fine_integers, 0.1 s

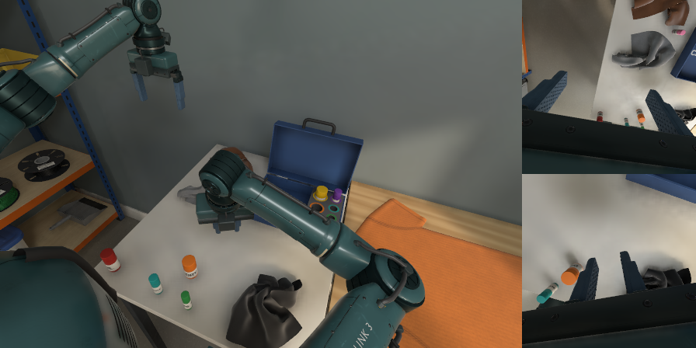R 407 -52 131, 21 11 -97, 49 -87 1, 32. L 595 229 309, 0 0 -100, 0 -100 0, 110. Base. Camera 78 -235 605, 73 24 -64, 35 -93 5
40696,-5184,13104,-29700,-7853,-3644,3165,59474,22906,30906,-31413,-5,10,11000,0,0,0

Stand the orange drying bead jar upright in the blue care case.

37642,-2325,12974,-29341,-8875,-3331,3165,59446,22917,30906,-31416,-2,3,11000,-15,17,0
